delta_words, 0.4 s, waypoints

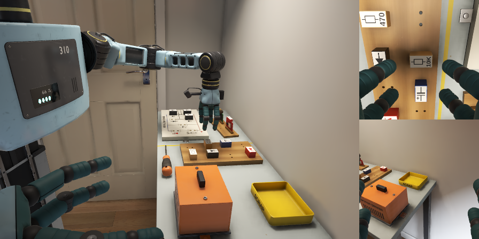R -64 178 185, 81 17 56, 57 2 -82, 112, tips 19 -66 131, 19 66 131, -19 66 131, -19 -66 131. L 108 315 750, 0 100 0, -9 0 100, 48, tips 19 32 131, 19 -32 131, -19 -32 131, -19 31 131. Base. Camera 435, 0 37 93, 100 -1 0

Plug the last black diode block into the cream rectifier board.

R near 1 tipaway 0 L right 13 down 40 near 67 ccw 1 open 1t500500500i500500500m500500500r500501500 B500500500
